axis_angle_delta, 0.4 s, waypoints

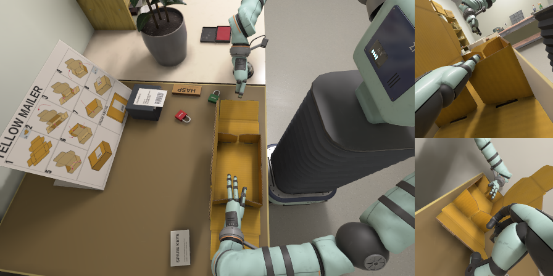R 426 -80 109, 3 15 -99, 17 97 15, 28, tips 13 11 90, 13 68 91, 5 36 63. L 461 278 7, -30 -42 -86, -17 91 -38, 26, tips 47 -87 63, 22 -121 81, 4 -130 84. Base. Camera 520 371 680, 5 -44 -90, -100 4 -7

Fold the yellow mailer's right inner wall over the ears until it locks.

right position: -0.6 -5.3 -1.1; rotation: -0.97 0.23 0.07 5.7; gripper: 2.9; thumb: 0.1 -0.1 0.0; index: 0.0 0.0 0.0; middle: 0.0 0.0 0.0
left position: -0.2 0.1 -0.8; rotation: 0.09 0.99 0.07 1.6; gripper: 2.5; thumb: 0.3 0.2 0.1; index: 0.0 0.0 0.0; middle: -0.1 0.3 0.4
base: 0.0 0.0 0.0
